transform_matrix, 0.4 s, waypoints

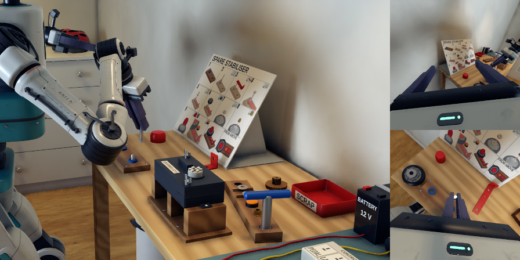R 403 -49 119, 37 33 -87, 67 -74 0, 9. L 335 410 270, 80 -57 -17, -53 -81 24, 128. Base. Camera 122 -1586 560, 26 92 -28, 96 -27 2
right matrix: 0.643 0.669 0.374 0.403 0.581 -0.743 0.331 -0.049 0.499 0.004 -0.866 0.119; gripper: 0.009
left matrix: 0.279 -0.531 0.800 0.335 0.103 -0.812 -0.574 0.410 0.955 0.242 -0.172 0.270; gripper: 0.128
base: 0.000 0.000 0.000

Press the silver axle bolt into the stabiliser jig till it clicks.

right matrix: 0.625 0.693 0.358 0.367 0.601 -0.721 0.346 -0.002 0.498 -0.001 -0.867 0.094; gripper: 0.000
left matrix: 0.279 -0.531 0.800 0.335 0.103 -0.812 -0.575 0.410 0.955 0.243 -0.172 0.270
